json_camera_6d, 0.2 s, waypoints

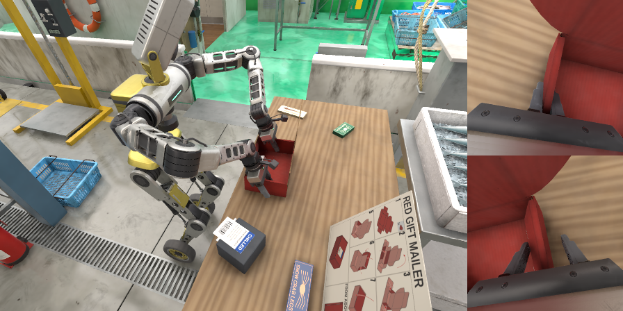R 135 125 971, 46 71 53, -28 68 -67, 63. L 200 -36 1143, 46 71 53, -28 69 -67, 9. Base. Camera 811, -6 -72 -70
{"right": {"position": [0.135, 0.125, 0.971], "rotation": [0.840, -0.163, -0.517, -0.282, 0.683, -0.673], "gripper": 0.063}, "left": {"position": [0.200, -0.036, 1.143], "rotation": [0.843, -0.164, -0.513, -0.277, 0.685, -0.674], "gripper": 0.009}, "base": [0.000, 0.000, 0.000]}

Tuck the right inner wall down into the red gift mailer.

{"right": {"position": [0.136, 0.128, 0.971], "rotation": [0.844, -0.162, -0.512, -0.281, 0.679, -0.678], "gripper": 0.062}, "left": {"position": [0.201, -0.026, 1.151], "rotation": [0.842, -0.168, -0.512, -0.274, 0.685, -0.675], "gripper": 0.007}, "base": [0.000, 0.000, 0.000]}
